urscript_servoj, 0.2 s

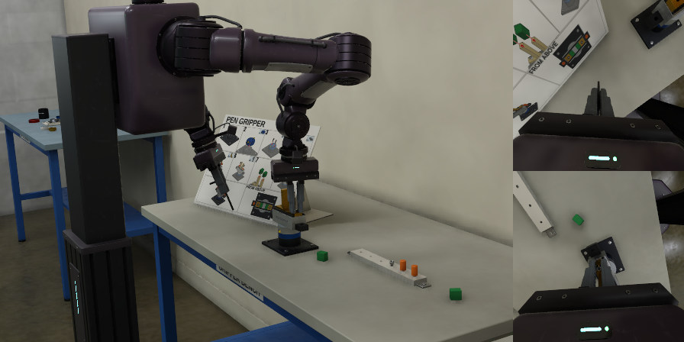R joints 83 25 -109 108 -71 -13 102, 373 -67 113, 0 0 -100, -94 34 0, 9. L joints 79 84 -120 133 -36 -25 -100, 320 235 110, 25 -23 -94, -65 -76 1, 5. Torso joints 829. Base. Camera -551 -1636 621, 45 86 -22, 88 -47 -5
servoj([1.4563, 0.4424, -1.9023, 1.8894, -1.2392, -0.2224, 1.7782]) # right
rq_move(234) # right
servoj([1.3804, 1.4738, -2.0977, 2.3193, -0.6234, -0.4404, -1.7457]) # left
rq_move(244) # left
set_torso([0.829])
set_base([0.000, 0.000, 0.0000])

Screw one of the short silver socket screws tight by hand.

servoj([1.4362, 0.4426, -1.8814, 1.8814, -1.2548, -0.2266, 2.0511]) # right
rq_move(255) # right
servoj([1.3803, 1.4738, -2.0977, 2.3174, -0.6227, -0.4386, -1.7468]) # left
rq_move(254) # left
set_base([0.000, 0.000, 0.0003])
